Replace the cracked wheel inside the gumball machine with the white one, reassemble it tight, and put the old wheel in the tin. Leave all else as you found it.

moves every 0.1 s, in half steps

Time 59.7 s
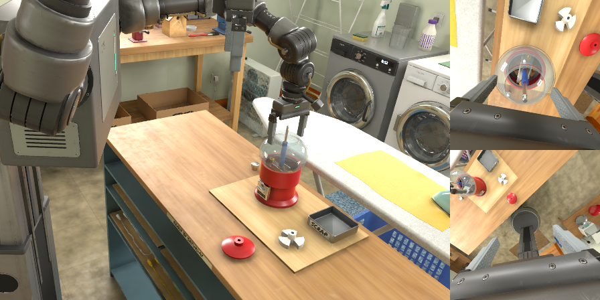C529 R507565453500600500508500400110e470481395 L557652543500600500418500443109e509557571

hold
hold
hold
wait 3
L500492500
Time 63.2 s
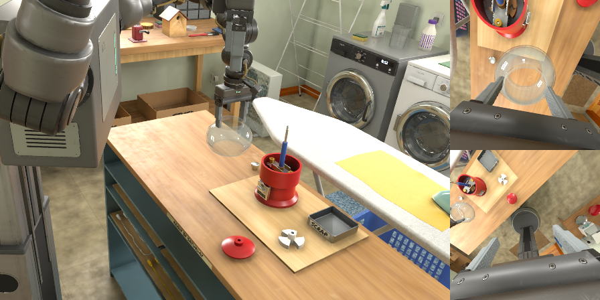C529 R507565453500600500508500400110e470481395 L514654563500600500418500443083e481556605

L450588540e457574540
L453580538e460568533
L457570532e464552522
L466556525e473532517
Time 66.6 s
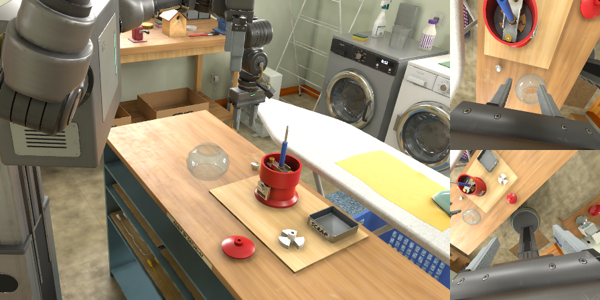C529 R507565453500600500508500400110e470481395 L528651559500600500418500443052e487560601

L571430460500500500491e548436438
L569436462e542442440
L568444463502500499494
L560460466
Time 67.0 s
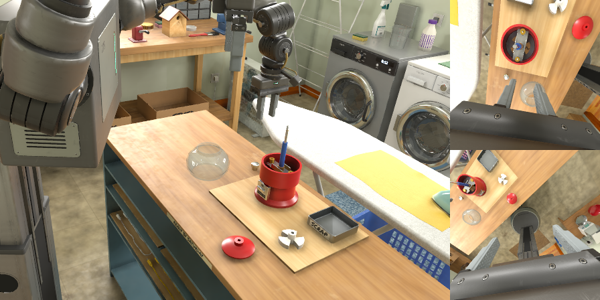C529 R507565452500600500508500400110e470481395 L542638551500600500418500443037e497548588

L553474470
L545488476
L540500480
L535508482
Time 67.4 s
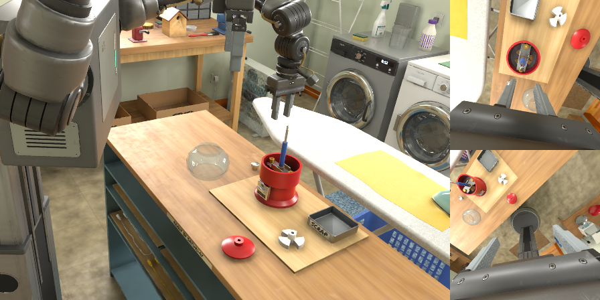C529 R507565453500600500508500400110e470481395 L552636546500600500418500443037e503547579

L529510484
L521510488
L517508489
L512506493
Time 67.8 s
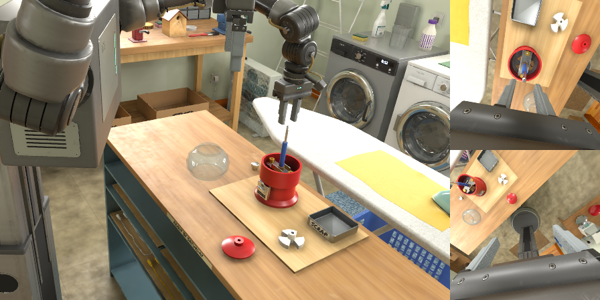C529 R507565453500600500508500400110e470481395 L557638543500600500418500443037e506549573

L507502497
hold
hold
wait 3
L500508500
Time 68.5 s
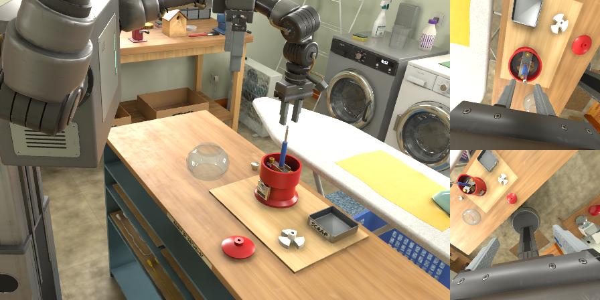C529 R507565453500600500508500400110e470481395 L557638543500600500418500443037e507550572

L500520500
L500538500
L500552500
L498560501e506530498
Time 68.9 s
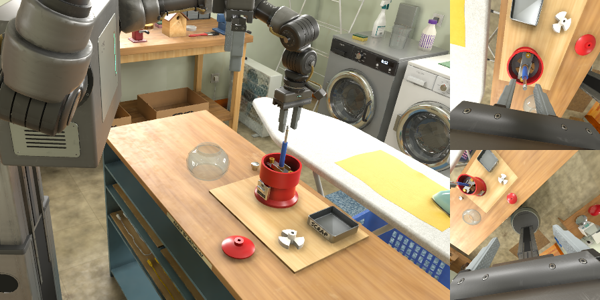C529 R507565453500600500508500400110e470481395 L557646543500600501418500443037e508555572

L500560500
L499552498
L499544498
L500530500
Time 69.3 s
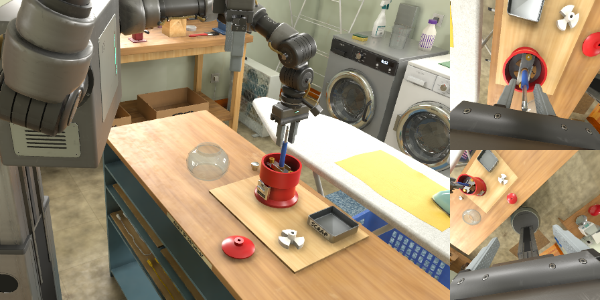C529 R507565453500600500508500400110e470481395 L557657543500600501418500443037e509561571

L500518500
L500508500
hold
hold
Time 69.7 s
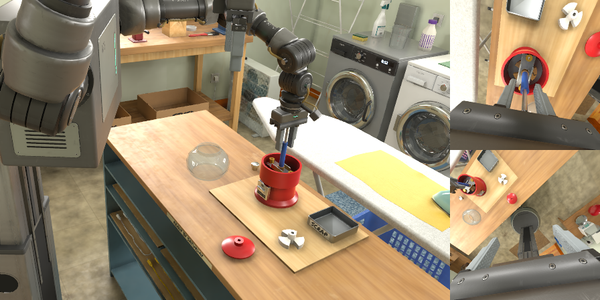C529 R507565453500600500508500400110e470481395 L557660543500600501418500443037e510563571

L500498500498500501474
hold
hold
hold
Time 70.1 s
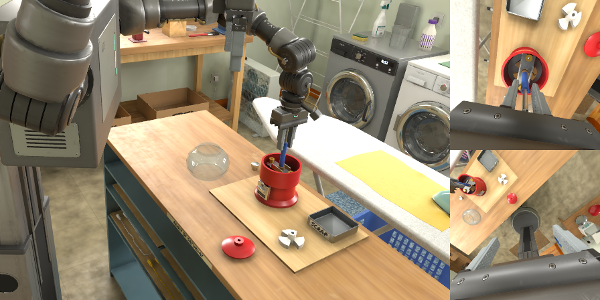C529 R507565453500600500508500400110e470481395 L557660543500600500418500443019e510563571

hold
hold
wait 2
L500494500
L500486500
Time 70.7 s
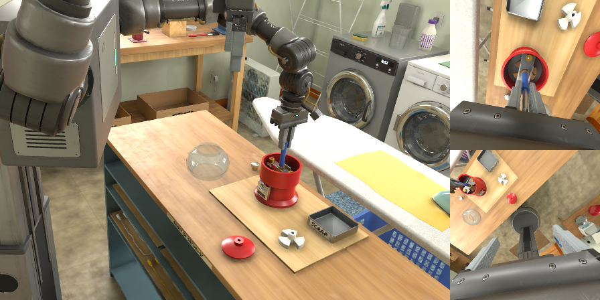C529 R507565453500600500508500400110e470481395 L557659543500600500418500443015e510563571

L500470500
L500456500
L499442498
L499430498
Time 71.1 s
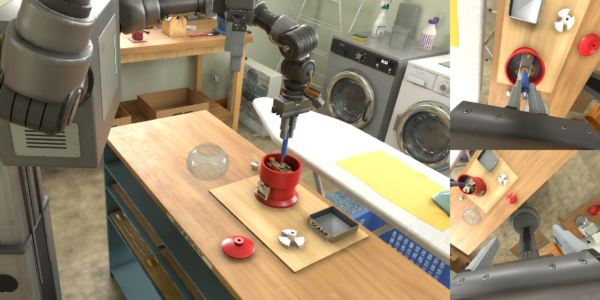C529 R507565453500600500508500400110e470481395 L557649543500600500418500443015e509557572

L500416500
L500408500e486438501
L500408500e485428491
L499410498e483426488
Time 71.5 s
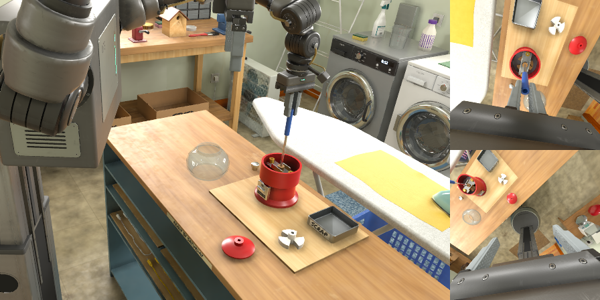C529 R507565453500600500508500400110e470481395 L558629543500600500418500443015e506545572

L495422494e484440490
L490442490
L483472483
L478498476500500500500
